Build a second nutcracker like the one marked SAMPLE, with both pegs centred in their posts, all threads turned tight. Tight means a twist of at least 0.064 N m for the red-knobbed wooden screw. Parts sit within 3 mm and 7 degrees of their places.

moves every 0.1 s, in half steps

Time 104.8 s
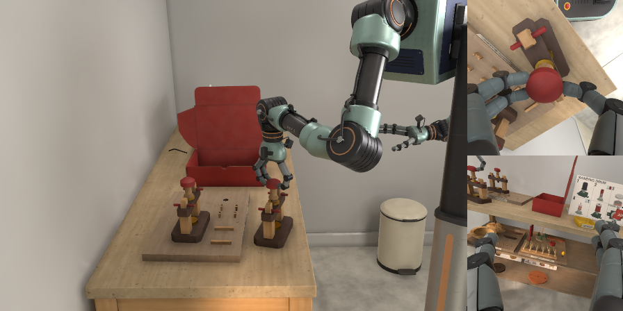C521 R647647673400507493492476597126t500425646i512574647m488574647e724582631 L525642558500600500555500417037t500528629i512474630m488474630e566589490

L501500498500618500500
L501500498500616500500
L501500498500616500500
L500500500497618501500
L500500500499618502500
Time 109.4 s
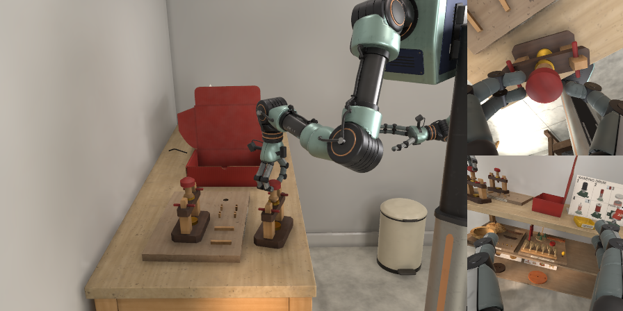C521 R647647673400507493492476597126t500425646i512574647m488574647e724582631 L525642559500600500552500585047t500533629i512469631m488469630e567589491

L501498498500382500500
L501498498499382502500
L500498500499416502500
L500500500502460501500
hold
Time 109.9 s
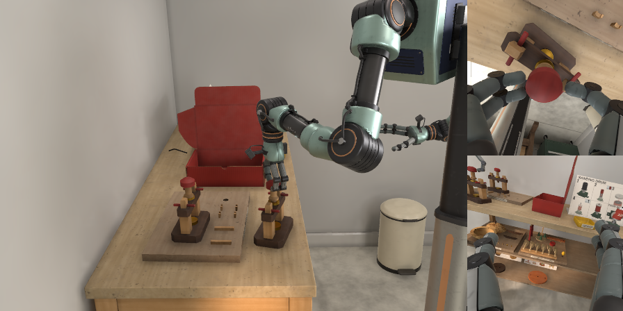C521 R647647673400507493492476597126t500425646i512574647m488574647e724582631 L525642559500600500474500597047t500533629i512469631m488469630e567590491

hold
L501498498498504499500t500499500i500502500m500501500
Lt500496500i500505500m500505500
L501498498500506500500
L501500498500516500500t500495500i500505500m500505500
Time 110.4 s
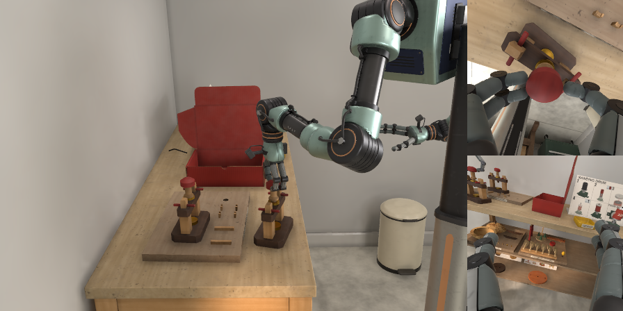C521 R647647674400507493492476597126t500425646i512574647m488574647e724582631 L526642559500600499476500597041t500530629i512472631m488472630e567589491

L501500498500552500500t500495500i500505500m500505500
L501500498501592498500t500500501i500499500m500505500
L501500498501614498500t500499499i500501499m500501499
L500500500500614500500t500495498i500504498m500503498
L500500500502614501500t500491496i500508497m500505497
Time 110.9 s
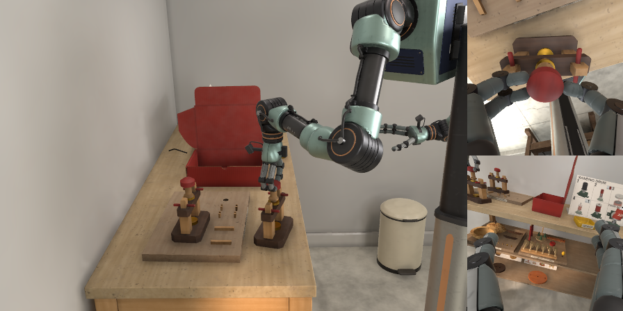C521 R647647673400507493492476597126t500425646i512574647m488574647e724582631 L526642558500600499551500586038t500529629i512473630m488475630e567590491

L501500498500616500500t500491496m500506497
L501500498500616500500t500491497i500509498m500507498
L501498498500616500500
L501498498501618498500
L501500498501616498500i500509497m500507498
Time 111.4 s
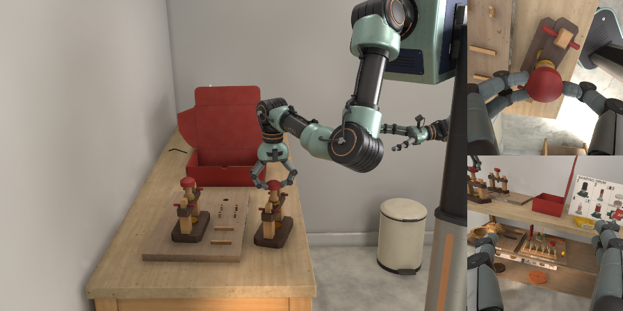C521 R647647673400507493492476597126t500425646i512574647m488574647e724582631 L525642558500600500600500498036t500528629i512474631m488475630e567589491

L501500498500618500500
L501500498500618500500
L501500498500616500500
L501500498500616500500
L501500498500616500500
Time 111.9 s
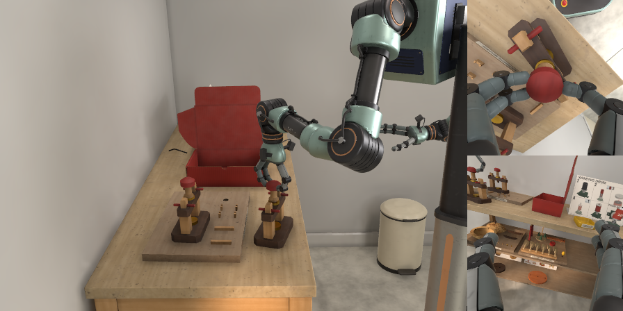C521 R647647674400507493492476597126t500425646i512574647m488574647e724582631 L525643558500600500547500412036t500528629i512474631m488475630e567589491

L501500498498618499500
L501500498498616499500
L501500498500616500500
L501500498500616500500
L501500498500616500500
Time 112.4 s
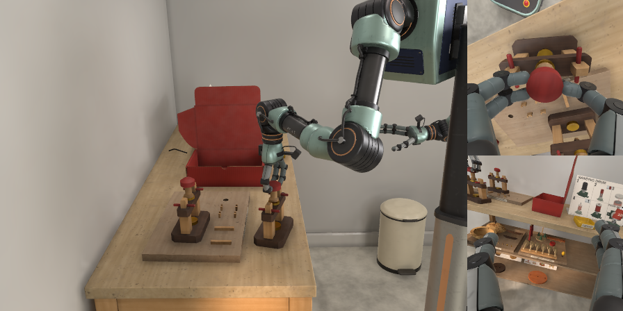C521 R647647674400507493492476597126t500425646i512574647m488574647e724582631 L525643559500600500445500416036t500528629i512474631m488475630e567589491

L501500498500616500500
L501500498500618500500
L501500498500616500500
L501500498500618500500
L501500498500614500500
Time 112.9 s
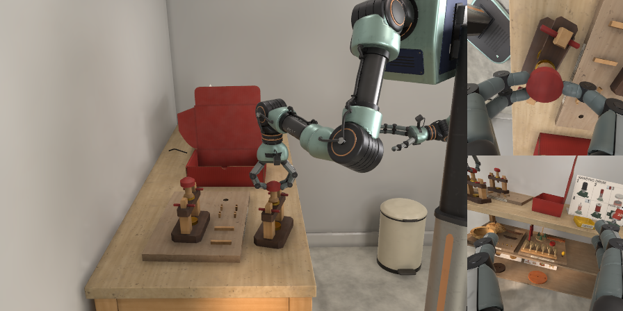C521 R647647674400507493492476597126t500425646i512574647m488574647e724582631 L525643559501600500400501506036t500528629i512474631m488475630e567590491

L501500498500616500500
L501500498502616501500
L500500500502582501500
L500498500500538500500
L500498500500510500500
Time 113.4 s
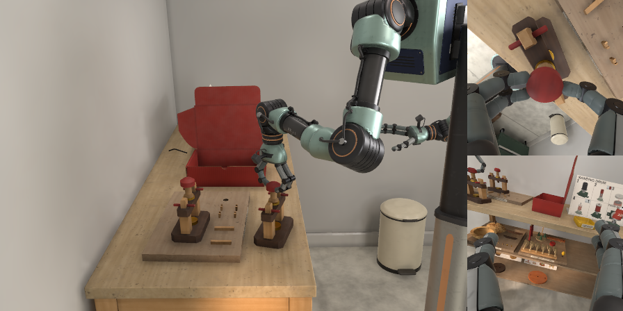C521 R647647673400507493492476597126t500425646i512574647m488574647e724582631 L526643559500600499435501576036t500528629i512474631m488475630e567590492

hold
hold
L501498498t500494497i500506498m500505498
L501498498500498500500t500498499i500502499m500502499
L501498498500496500500t500501500i500499500m500499500
L501498498500486500500t500502500i500498500m500497500
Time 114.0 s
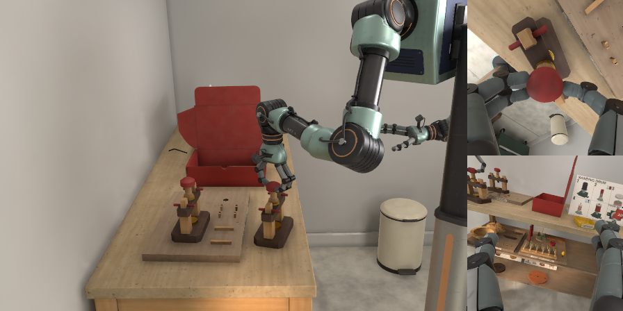C521 R647647673400507493492476597126t500425646i512574647m488574647e724582631 L525643559500600500433501574038t500529630i512473631m488474630e567590492

L499498497500452500500t500503500i500496500m500496500
L499498497500416500500t500504500i500496500m500496500
L501500498499396502500t500504500i500496500
L501500498499392502500t500502500m500497500
L501498498500392500500
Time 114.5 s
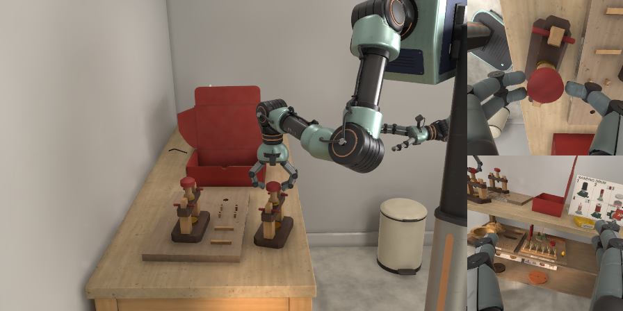C521 R647647673400507493492476597126t500425646i512574647m488574647e724582631 L525643558500600499400500505047t500533629i512469631m488470630e567590492

L500498500500394500500
L500500500500390500500
L501500498500392500500
L501498498500394500500t500499500
L501498498500392500500
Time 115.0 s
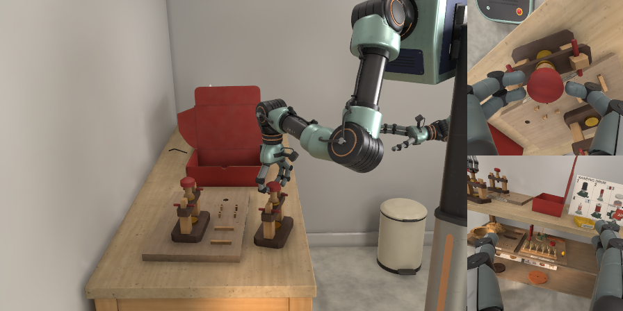C521 R647647673400507493492476597126t500425646i512574647m488574647e724582631 L525643558501600500441500419047t500533629i512468631m488469630e567590491

L501498498499394502500
L501500498499394502500
L501500498500392500500
L501500498500400500500
L501498498500434500500
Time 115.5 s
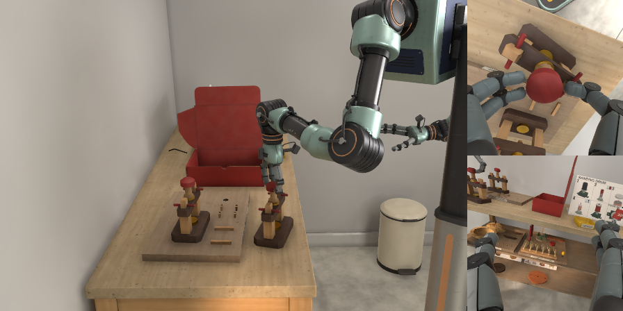C521 R647647673400507493492476597126t500425646i512574647m488574647e724582631 L525643558500600499528499404047t500532629i512468631m488469630e567590491

hold
hold
hold
L498500499502502501500t500496500i500505500m500505500
L496502498502504501500
L499502497502506501500t500495500i500505500m500505500
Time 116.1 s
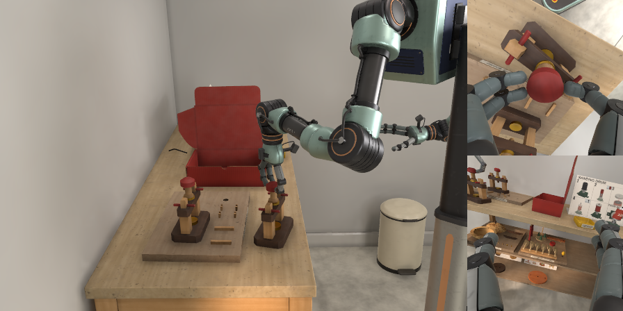C521 R647647673400507493492476597126t500425646i512574647m488574647e724582631 L525644558500600500531500405042t500530629i512471631m488471630e567589491

L499500497500514500500t500495500i500505500m500505500
L500500500500550500500t500501500i500501500m500505500
L500500500499590502500t500499499i500502499m500502499
L500502500499612502500t500494497i500506497m500505498
L501504498500614500500t500487495i500510496m500508496
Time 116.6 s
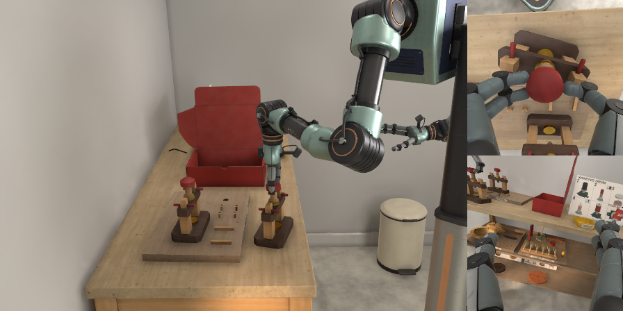C521 R647647674400507493492476597126t500425646i512574647m488574647e724582631 L525644558499600500475500403038t500529629i512474631m488475630e567590491

L501502498500612500500t500487495i500511496m500509496
L499502497500614500500t500487495m500510496
L501502498500614500500i500511496
L501500498500616500500
L501500498500604500500
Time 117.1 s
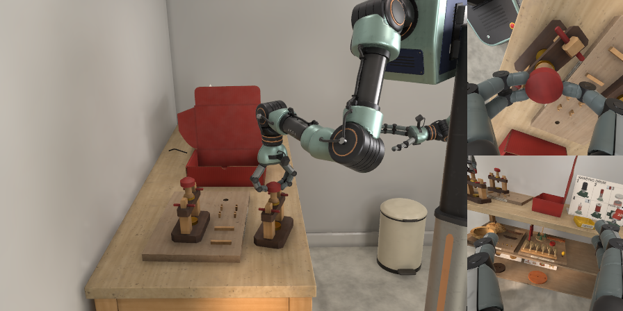C521 R647647674400507493492476597126t500425646i512574647m488574647e724582631 L525644559500600500404500472035t500527629i512474630m488475630e567589491

L501500498500584500500
L499500497500566500500
L499500497500556500500
L498500499500538500500
L500500500500518500500
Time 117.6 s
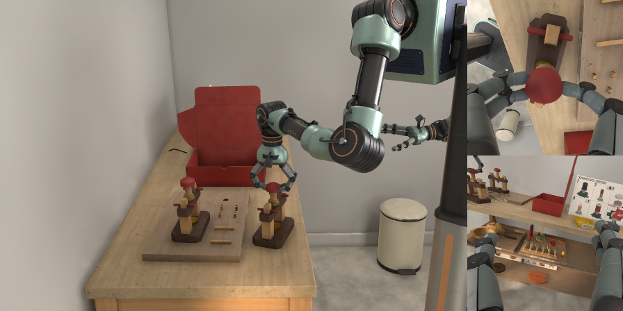C521 R647647673400507493492476597126t500425646i512574647m488574647e724582631 L525644558500600500404500529035t500527629i512474630m488475630e567590491

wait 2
Lt500491497i500508498m500507498
L503498499t500497499i500503499m500502499
L503496499t500501500i500499500m500499500
L500494500t500502500i500498500m500498500
L500482500t500503500i500497500m500496500
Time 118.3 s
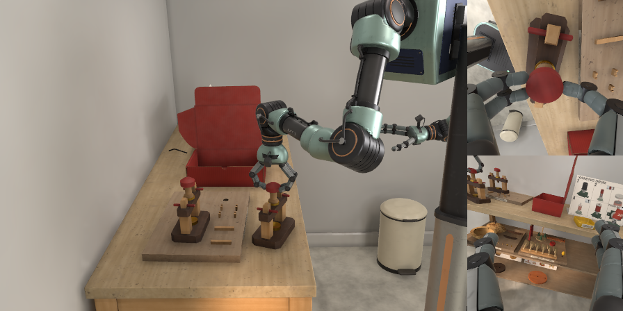C521 R647647673400507493492476597126t500425646i512574647m488574647e724582631 L525644558500600500405500531039t500529629i512473630m488474630e567590491

L500464500501500503500t500504500i500496500m500495500
L501444507505500509500t500509507i500492507m500491507
L500432520509500515500t500508508i500492507
L498428545517500525500i500493507m500493507
L496430570523500532500
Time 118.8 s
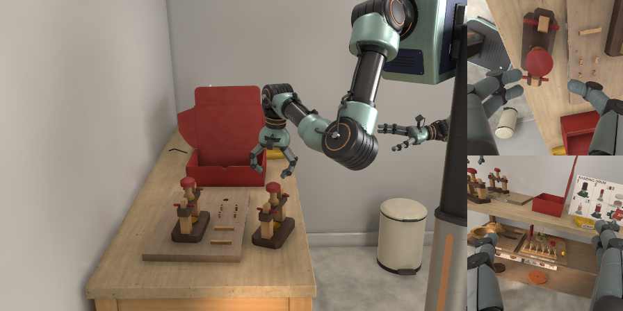C521 R647647673400507493492476597126t500425646i512574647m488574647e724582631 L524630563489599507406487530058t500538636i512463637m488463637e563587488

L494434589525500528500
L493442595521500518500
L493466586515500511500
L492490573509500508500
L495502541t500501500
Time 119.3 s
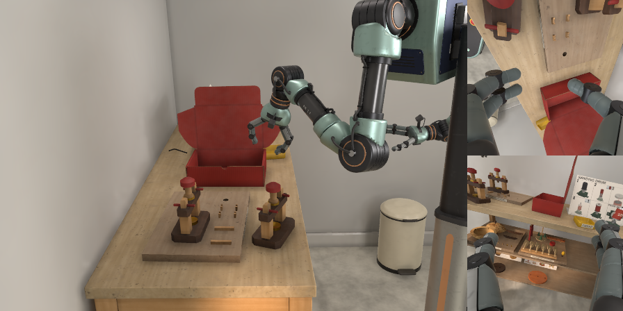C521 R647647674400507493492477597126t500425646i512574647m488574647e724582631 L522619586473594523409468527060t500538637i512462639m488462638e580602517

L499500513
hold
hold
L500500496
hold
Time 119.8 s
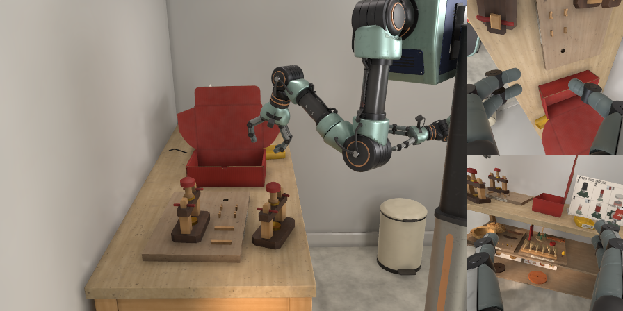C521 R647647673400507493492476597126t500425646i512574647m488574647e724582631 L522619588472593523410467527061t500539637i512462639m488462638e582603521

hold
L499502497
hold
hold
hold
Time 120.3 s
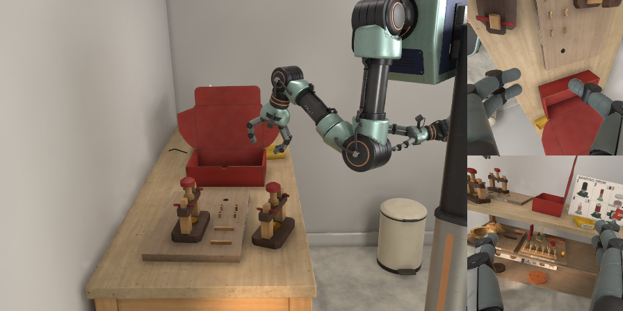C521 R647647674400507493492476597126t500425646i512574647m488574647e724582631 L522619588472593523410467527061t500539637i512462639m488462638e582603521

L504496467497500497500t500496495i500505493m500505493
L507500435493500495500t500494497i500502500m500502500
L508518412489500491500t500492498i500506499m500506499
L507538405484500486500t500499498i500502497m500502497
L506554407479500478500t500498499i500503498m500503498
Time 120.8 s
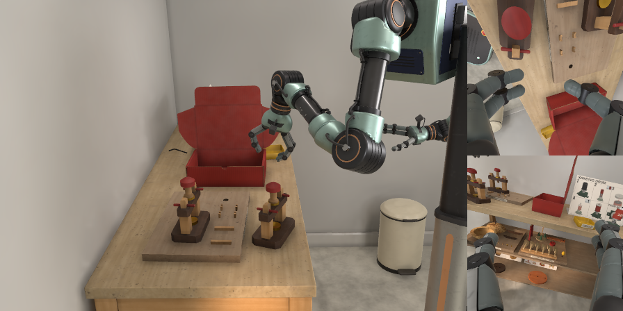C521 R647647673400507493492476597126t500425646i512574647m488574647e724582631 L523623572478596515408475529049t500532634i512467636m488467636e569593496

L507560420477500473500t500495500i500506497m500506497
L503562443480500471500t500502499i500499498m500499498
L503560464484500476500t500501500i500500499m500500499
L501550483493500486500t500496498i500503498m500503498
L501540492498500495500t500501499i500499500m500499500
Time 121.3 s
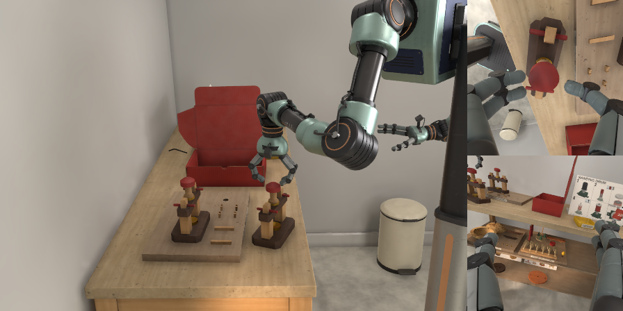C521 R647647674400507493492476597126t500425646i512574647m488574647e724582631 L525639558499600501405499531046t500532633i512469633m488469632e563586488

L502532496t500502498i500498499m500498499
L503524499
Lm500498500
L500502500i500499500
hold
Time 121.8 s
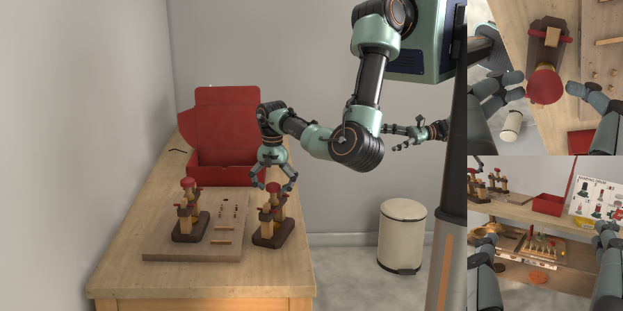C521 R647647673400507493492476597126t500425646i512574647m488574647e724582631 L525644558500600500405500531050t500534631i512467632m488467632e567589490

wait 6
Lt500495499i500505499m500505499
L501498498
hold
Lt500496499i500506499m500505499
Lt500493500i500505500m500506500
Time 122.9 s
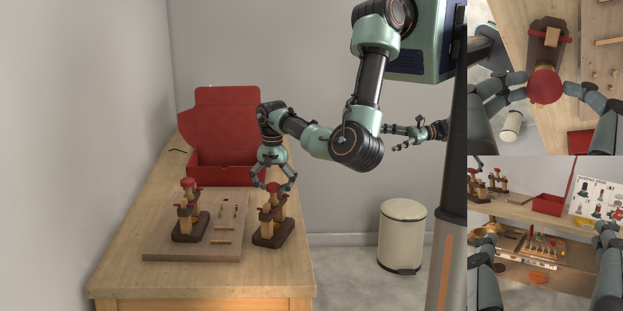C521 R647647673400507493492476597126t500425646i512574647m488574647e724582631 L525644558499600500405499531040t500529630i512472631m488472631e567589490

Lt500499500i500505500m500502500
Lt500498499i500501499m500502499
Lt500493497i500505498m500506497
Lt500488495i500509496m500510496
Lt500486494i500510496m500511495
Li500511495m500512495
Li500511496
L502498501t500489495i500510496m500511496
L502500501t500491496i500508497m500509497
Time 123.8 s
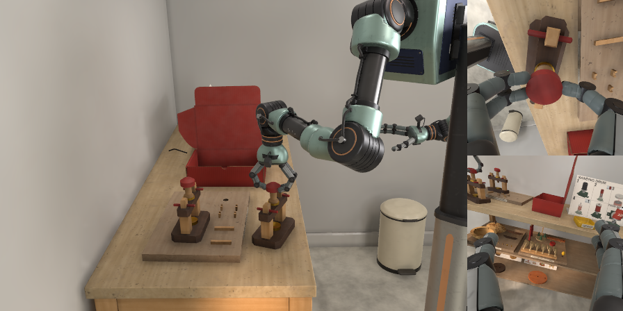C521 R647647673400507493492476597126t500425646i512574647m488574647e724582631 L525644558499600500405499531036t500527629i512475630m488474631e567589490

L502500501501502498500
L502502501501504498500t500490496
L502502501498508499500t500489495i500509496m500510496
L503502499500512500500t500487495i500510496m500511496
L503502499500516500500i500511496m500512496
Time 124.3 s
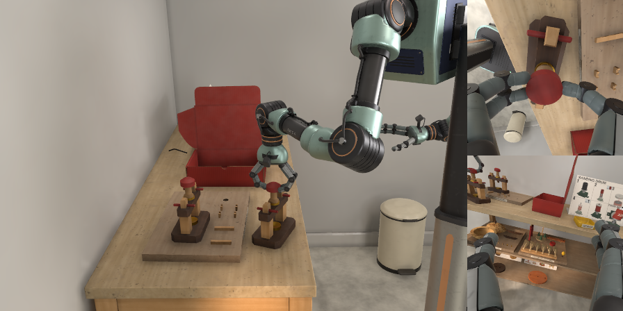C521 R647647673400507493492476597126t500425646i512574647m488574647e724582631 L525644558500600500407500535036t500527629i512475630m488474631e567589491

L501500498500518500500
L499500497500514500500
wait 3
Lt500493497i500506498m500506498
Lt500499500i500501500m500501500
L498498499t500502500i500499500m500499500
L500494500t500503500i500497500m500497500
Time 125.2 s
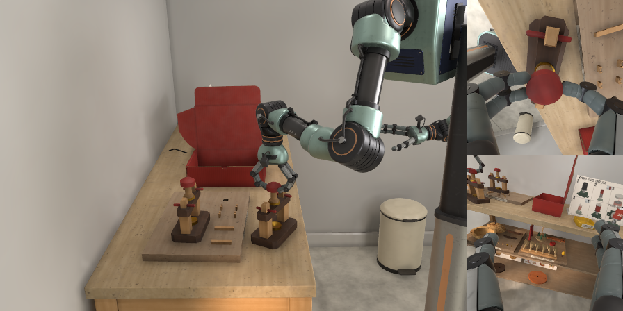C521 R647647673400507493492476597126t500425646i512574647m488574647e724582631 L525644558500600500410500543038t500528629i512474631m488473631e567589490

L501482498t500504501i500496500m500496500
L500466500t500506502i500491504m500492504
L499446508503500508500t500509507i500491507m500491507
L499432522508500517500t500506506i500492507m500493507
L499428548517500525500
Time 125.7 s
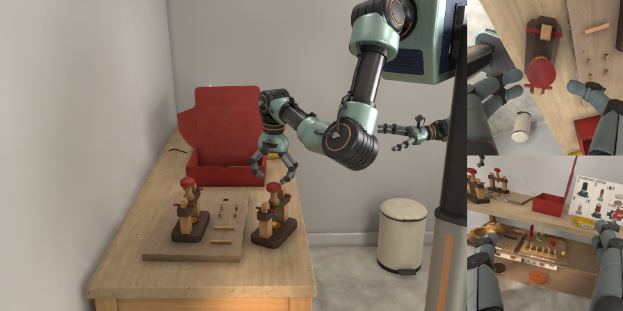C521 R647647673400507493492476597126t500425646i512574647m488574647e724582631 L525634560494600503410494544057t500537635i512464637m488463637e563586488

L496428570525502533500
L493436586523502527500
L490444592521500518500
L490468587515500511500
L492490573509500508500t500502501
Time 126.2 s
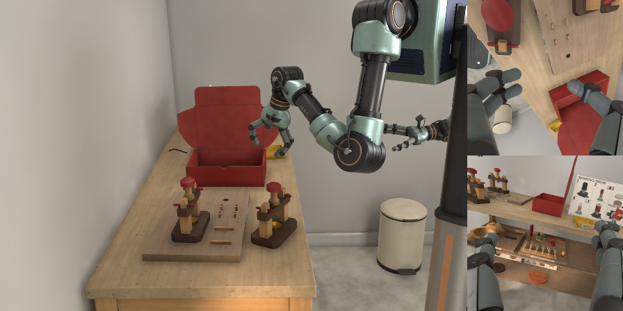C521 R647647673400507493492476597126t500425646i512574647m488574647e724582631 L522619582475594521414468540059t500538636i512462638m488462639e575600511

L498500540
L500500511t500501501
L500500496
hold
hold
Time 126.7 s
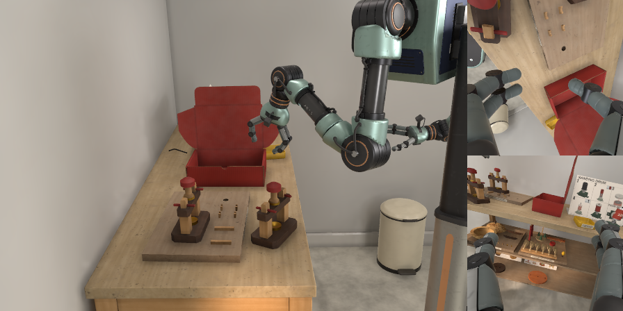C521 R647647673400507493492476597126t500425646i512574647m488574647e724582631 L522619588473593523415466540060t500539638i512462638m488462639e581603520

hold
hold
hold
hold
hold
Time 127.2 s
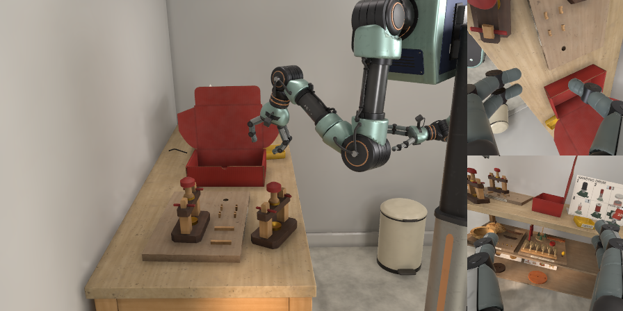C521 R647647674400507493492476597126t500425646i512574647m488574647e724582631 L522619588473593523415466540060t500539638i512462638m488462639e581603520

hold
hold
hold
hold
hold
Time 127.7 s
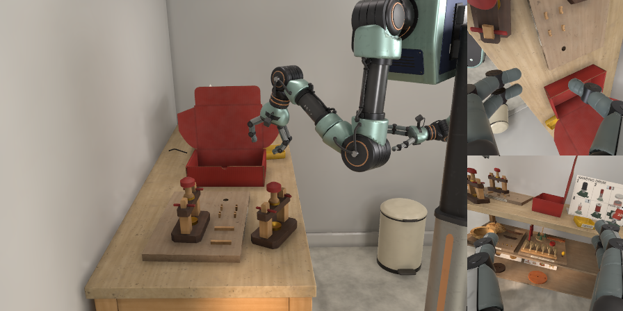C521 R647647674400507493492476597126t500425646i512574647m488574647e724582631 L522619588473593523415466540060t500539638i512462638m488462639e581603520

hold
hold
hold
hold
hold
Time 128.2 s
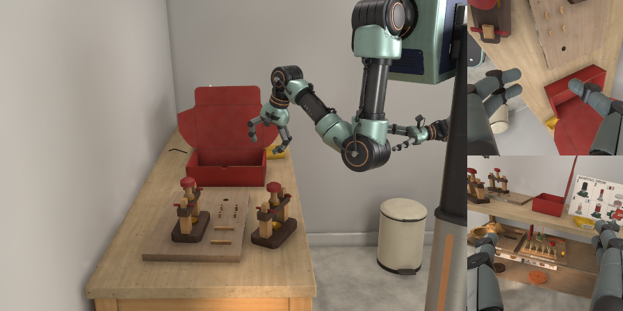C521 R647647674400507493492476597126t500425646i512574647m488574647e724582631 L522619588473593523415466540060t500539638i512462638m488462639e581603520

done
